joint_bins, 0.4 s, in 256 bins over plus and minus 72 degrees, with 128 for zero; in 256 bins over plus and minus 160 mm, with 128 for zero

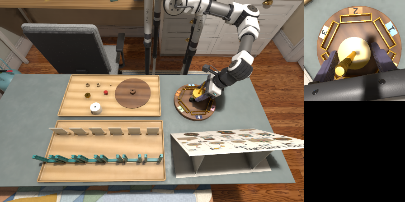R joints -106 81 94 118 76 86 82, 533 216 891, -2 -41 -91, -100 5 -1, 63. Torso joints 679. Base. Camera 995 74 1509, -50 -10 -86, -24 97 2

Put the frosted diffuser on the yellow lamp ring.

128 128 127 128 127 128 128 164 128 128 128 128
